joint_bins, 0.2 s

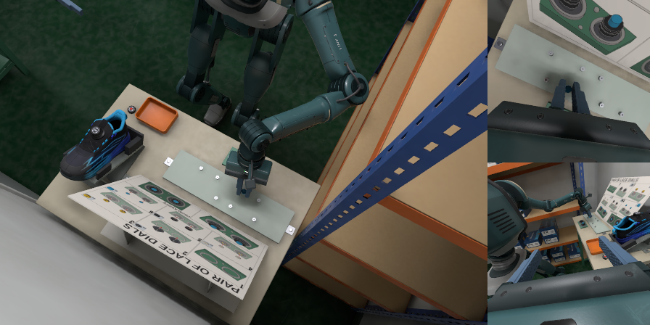R joints 2 48 25 121 -50 87 -50, 325 -237 247, 6 97 -22, 100 -6 2, 110. L joints 43 53 -39 99 -132 86 43, 540 352 49, 39 10 -91, 24 -97 0, 13. Torso joints 386. Base. Camera 778 473 1015, -30 -16 -94, -50 87 1

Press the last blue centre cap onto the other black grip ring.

128 128 128 128 128 128 128 255 117 143 134 157 134 135 145 16 128 128 128 128
